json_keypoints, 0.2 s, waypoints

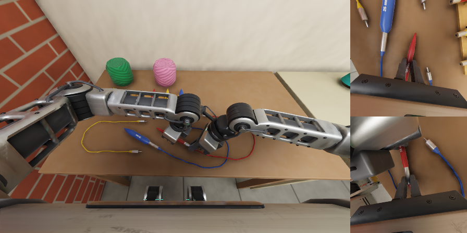R 283 -68 24, -1 47 -88, 82 -49 -28, 11. L 329 15 24, 13 23 -96, 86 -51 0, 13. Base. Head 0 54. Camera 113 0 451, 59 0 -81, 0 -100 0
{"right": {"points": [284.4, -124.2, 129.8, 270.3, -60.0, 28.2, 295.5, -75.1, 19.8]}, "left": {"points": [312.9, -12.5, 139.7, 343.3, 6.1, 23.9, 314.6, 23.2, 24.0]}, "base": [0.0, 0.0, 0.000], "head": [0.000, 0.944]}

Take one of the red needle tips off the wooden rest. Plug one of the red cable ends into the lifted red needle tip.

{"right": {"points": [282.6, -124.2, 130.7, 274.2, -61.6, 28.2, 290.6, -71.6, 22.7]}, "left": {"points": [312.3, -12.8, 142.0, 336.8, 8.5, 26.0, 319.4, 19.0, 26.0]}}
